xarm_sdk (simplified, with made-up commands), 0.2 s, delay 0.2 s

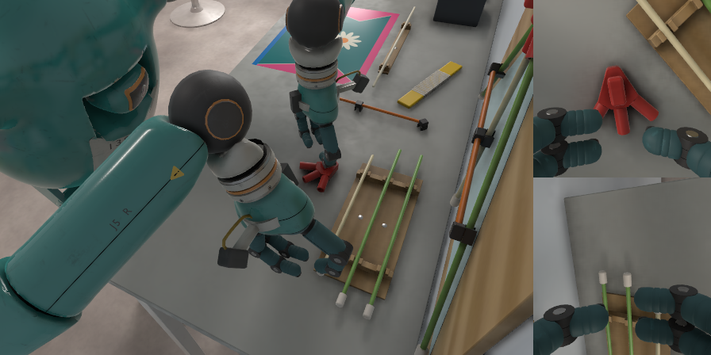R 594 -161 114, 42 0 -91, -91 0 -42, 17, tips 0 -18 129, 12 16 130, -12 16 130. L 508 69 61, 6 -3 -100, 70 -71 7, 27, tips 0 22 130, 12 -21 130, -12 -21 130. Base. Camera 675 -354 535, -36 54 -76, 88 47 -9
right.set_servo_cartesian([594.5, -161.0, 113.7, -155.1, -0.3, -89.9])
right.set_gripper_position(113)
right.move_thumb(0.0, -17.8, 129.0)
right.move_index(11.5, 16.1, 130.3)
right.move_middle(-11.5, 16.1, 130.3)
left.set_servo_cartesian([508.1, 69.4, 61.3, 176.1, -1.3, 44.5])
left.set_gripper_position(179)
left.move_thumb(0.0, 22.5, 129.6)
left.move_index(11.5, -21.2, 130.5)
left.move_middle(-11.5, -21.2, 130.5)
base.move(0.0, 0.0, 0.0)

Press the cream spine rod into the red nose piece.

right.set_servo_cartesian([594.5, -161.1, 114.0, -155.1, -0.3, -89.9])
right.set_gripper_position(116)
right.move_thumb(0.0, -18.0, 129.2)
right.move_index(11.5, 16.4, 130.5)
right.move_middle(-11.5, 16.4, 130.5)
left.set_servo_cartesian([517.8, 84.9, 31.0, 180.2, -0.5, 55.7])
left.set_gripper_position(183)
left.move_index(11.5, -22.1, 130.6)
left.move_middle(-11.5, -22.1, 130.6)
base.move(-0.1, -0.2, 0.0)
